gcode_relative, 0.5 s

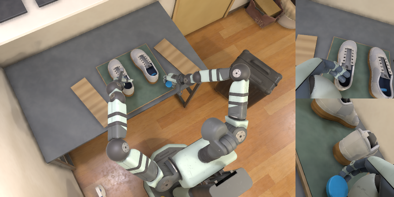R 527 -153 808, 3 3 -100, 92 40 3, 38, tips 13 13 104, 20 63 105, 5 64 105, -8 34 53. L 584 108 1037, -1 -83 -56, -68 -40 61, 44, tips 13 -11 105, 20 -68 105, 5 -68 105, -8 -34 55. Base. Camera 89 365 2260, 27 -23 -94, -50 -86 6

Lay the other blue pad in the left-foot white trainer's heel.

T1 G91 G1 X2.5 Y8.1 Z67.3 A13.4 B-9.0 C-11.9 S23.1
T1 M100 (ring) 0.0 0.1 -3.2
T2 G91 G1 X-0.3 Y-0.3 Z0.2 A0.0 B0.0 C0.0 S43.6
